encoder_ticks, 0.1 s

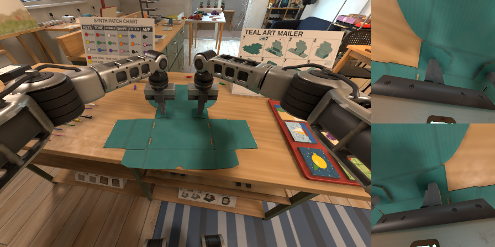R joints 84 13 -87 54 84 -87 45, 572 -91 21, 0 1 -100, -6 -100 -1, 0. L joints 85 6 -91 46 88 -86 36, 581 68 20, 0 0 -100, -5 -100 0, 0. Torso joints 344. Base. Head -3 45. Camera 120 -4 400, 71 -4 -71, -5 -100 0
2998,2191,1053,2661,3009,1060,2556,0,3016,2119,1012,2566,3044,1074,2463,0,344,0,0,2048,2014,2559

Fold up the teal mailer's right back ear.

3030,2235,1067,2708,3021,1021,2557,0,3063,2168,998,2622,3081,1050,2468,1,341,0,0,2048,2014,2559
